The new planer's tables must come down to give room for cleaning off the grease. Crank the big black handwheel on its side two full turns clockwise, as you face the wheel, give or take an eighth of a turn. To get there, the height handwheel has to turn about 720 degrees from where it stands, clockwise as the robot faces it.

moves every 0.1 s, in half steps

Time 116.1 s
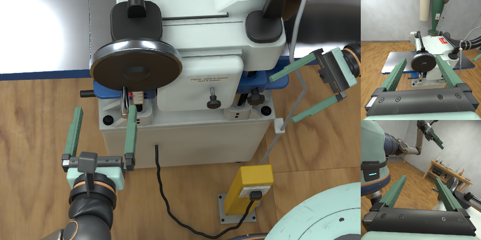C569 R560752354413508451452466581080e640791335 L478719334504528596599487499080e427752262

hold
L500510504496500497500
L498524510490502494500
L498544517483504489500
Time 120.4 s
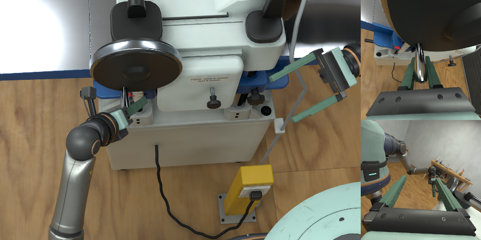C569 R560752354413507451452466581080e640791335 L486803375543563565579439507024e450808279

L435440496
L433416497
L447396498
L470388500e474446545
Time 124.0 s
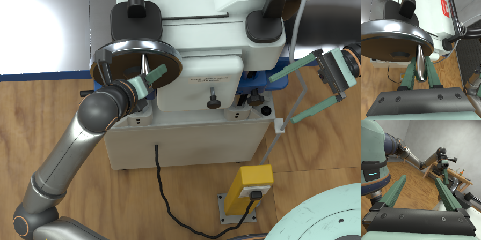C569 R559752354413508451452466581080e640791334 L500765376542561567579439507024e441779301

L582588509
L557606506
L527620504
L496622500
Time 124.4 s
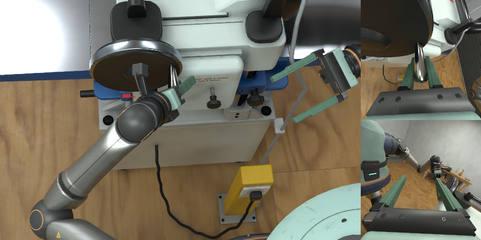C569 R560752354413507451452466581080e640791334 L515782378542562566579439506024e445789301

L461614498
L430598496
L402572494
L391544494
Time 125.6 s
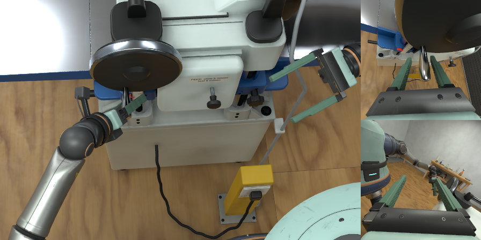C569 R560752354413508451452466581080e640791335 L484801375543561566578438507055e432782271

hold
L500500500
L500498496500500500525
L493492479
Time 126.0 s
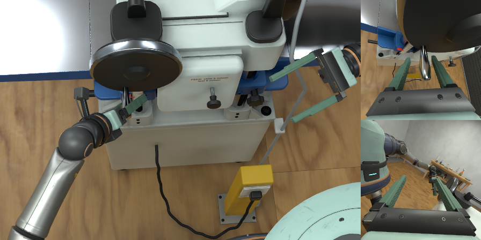C569 R559752354413508451452466581080e640791335 L483801374543561566578438507061e432782271

L488484459e484458456
L488478447e493478447
L489476445e510524450
L487476444e521550453
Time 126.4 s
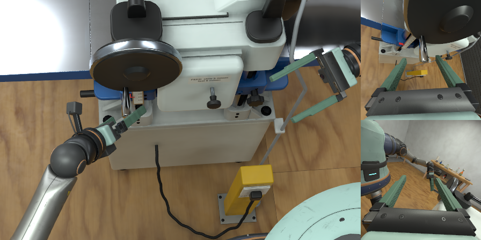C569 R560752354413507451452466581080e640791335 L481796363543561566578438507080e431779261

L483474437499500498500e527556452
L481470429
L484474434
L489482452
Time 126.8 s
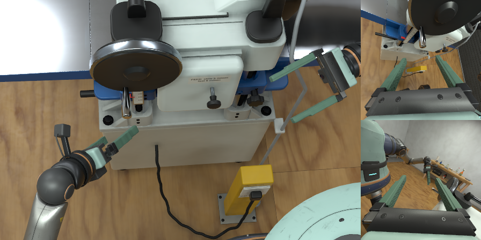C569 R559752354413508451452466581080e640791335 L478791349543561566578438507080e437790251

L493490474
hold
hold
hold
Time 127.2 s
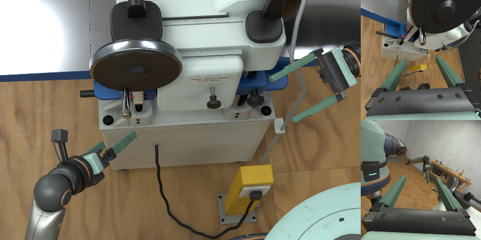C569 R559752354413508451452466581080e640791335 L477790347543561566578438507080e438792249

L500500500
hold
hold
hold
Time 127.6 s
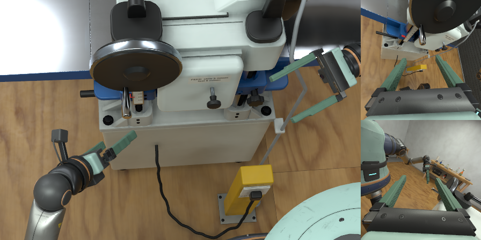C569 R559752354413508451452466581080e640791335 L477790347543561566578438507080e438792249

hold
hold
hold
hold
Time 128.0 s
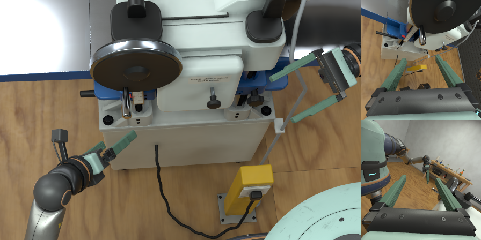C569 R559752354413508451452466581080e640791335 L477790347543561566578438507080e438792249

done
